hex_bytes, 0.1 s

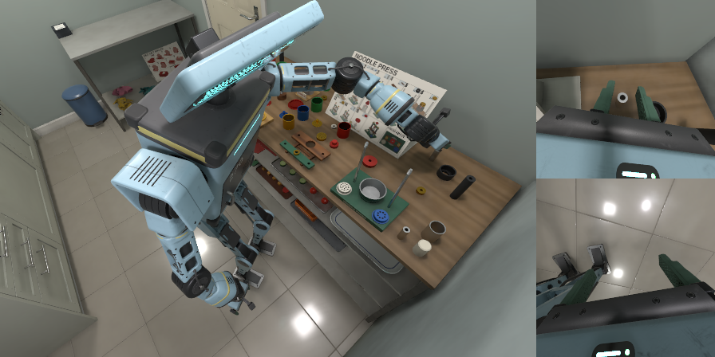R -231 1323 259, 0 100 0, -40 0 -92, 110. L 618 752 699, 74 62 25, 32 -1 -95, 38. Base. Camera 1716, -6 80 60, 100 8 0

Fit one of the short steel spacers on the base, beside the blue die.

8008008008008008000007D480482880D80480EA84800800800
